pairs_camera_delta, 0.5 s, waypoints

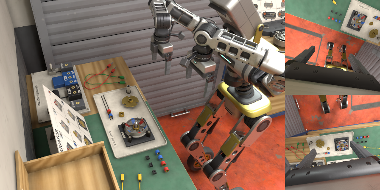R 79 -134 1330, 0 75 66, 43 60 -68, 110. L 204 -40 1128, 0 75 66, -43 -60 68, 110. Base. Camera 1096, 0 -75 -66

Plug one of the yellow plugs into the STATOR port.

R: position x=+1 y=-2 z=+1 rotation rx=-0.1 ry=-0.1 rz=+0.1 | L: position x=+0 y=-2 z=+1 rotation rx=-0.1 ry=+0.0 rz=+0.0 | base forward=+18 left=+1 turn_left=+4.0
